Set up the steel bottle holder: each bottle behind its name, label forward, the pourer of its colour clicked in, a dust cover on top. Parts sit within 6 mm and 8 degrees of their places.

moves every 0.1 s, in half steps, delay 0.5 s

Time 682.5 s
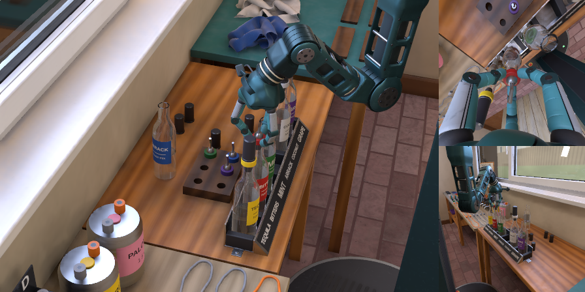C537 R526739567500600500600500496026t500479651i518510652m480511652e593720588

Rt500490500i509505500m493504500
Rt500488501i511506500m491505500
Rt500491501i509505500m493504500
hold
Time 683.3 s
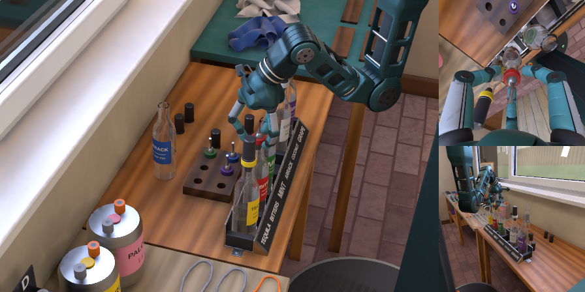C537 R526739567500600500600500496050t500466652i529517652m471517652e593720588

R495432503t500507498i492495497m508495497
R485448511500506498500t500495502i506503503m494503503
R469470523500510498500
R446494540500518500500
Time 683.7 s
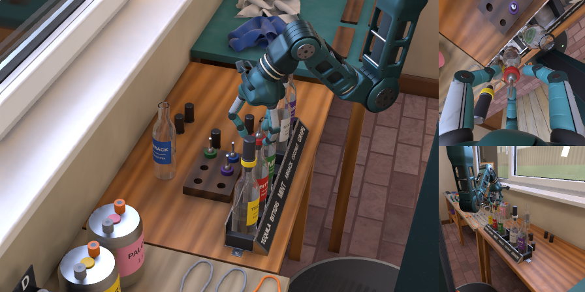C537 R527732567500600499600500496033t500474650i521512650m479512650e590720586

R428510554500524500500
R421524560502526500500
R422536565502526500500
R425542566501524502500
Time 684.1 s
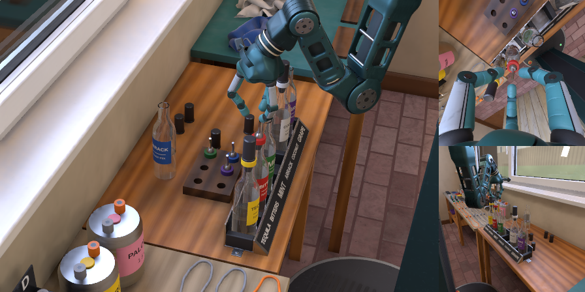C537 R523722570500600499600500492038t500472652i523513652m477513652e578717582

R427546566501522502500
R435550570500520502500
R442554574500516502500
R455558579501510502500
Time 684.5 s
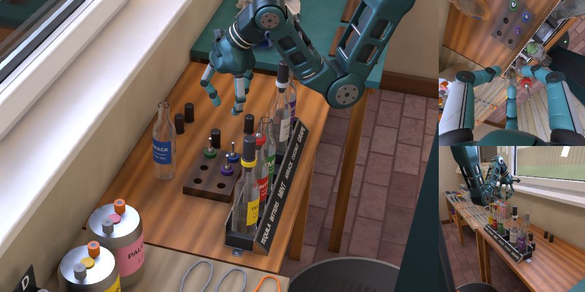C537 R507727582501600500597499474042t500470652i525515653m474515653e570715585

R467562582501506502500
R479566583501504502500
R487566585501504502500
R485566585501510502500
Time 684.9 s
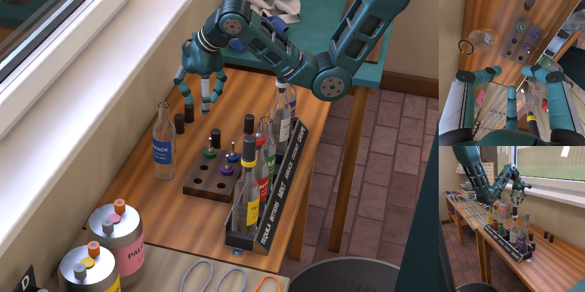C537 R492738598501600499592499460042t500470652i525515653m474515653e565713590

R481568584501514502500
R479568583501516502500
R479566583501516502500
R481566582501512502500
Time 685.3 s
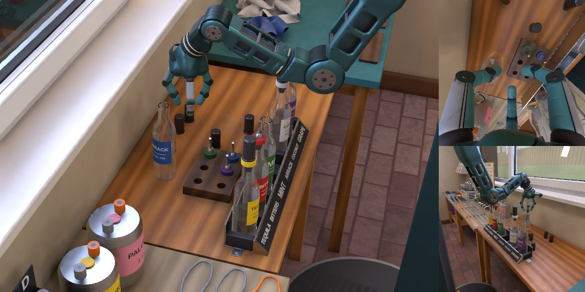C537 R487753619501600499590499456043t500470652i525515653m474515653e564713597

R486566579501510502500
R491554566
R496540548
R500522525
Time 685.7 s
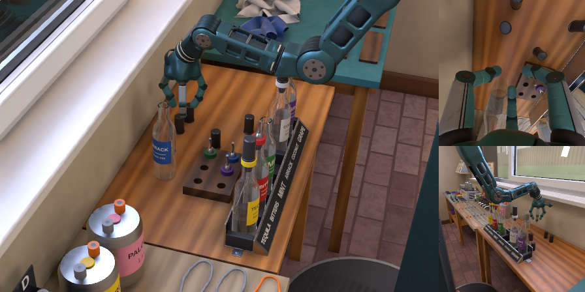C537 R482768637501600499584499445043t500470652i525515653m474515653e559710604

hold
hold
hold
hold
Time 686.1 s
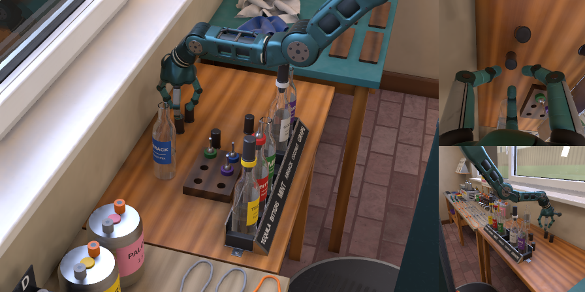C537 R480778650500600499582499443043t500470652i525515653m474515653e552704612

hold
hold
R498522501t500505500i495497500m505497500
R497542503
